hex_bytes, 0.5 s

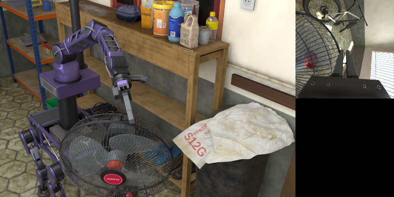R -55 578 977, 24 46 -85, -8 -87 -49, 8. Camera 1676, 0 46 89, 100 0 0

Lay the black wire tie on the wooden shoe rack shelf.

80482F7F8800800800FFF
